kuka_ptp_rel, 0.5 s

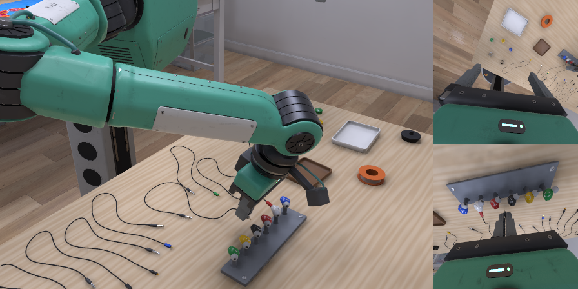R joints 108 74 -122 107 -74 87 -131, 445 -437 48, -32 12 -94, -34 -94 0, 4. L joints 116 17 -87 95 -64 98 -99, 500 -12 336, 0 0 -100, 0 -100 0, 110. Torso joints 558. Camera 572 -994 525, -26 81 -52, 95 31 0

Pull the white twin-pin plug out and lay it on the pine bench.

R: PTP_REL {A1 -3.44, A2 9.10, A3 1.21, A4 11.26, A5 -21.28, A6 -11.41, A7 6.37}
R: GRIP(0.2)
L: PTP_REL {A1 -0.14, A2 0.07, A3 -0.09, A4 0.06, A5 -0.12, A6 -0.12, A7 -0.06}
SET_torso({t1 1.4})
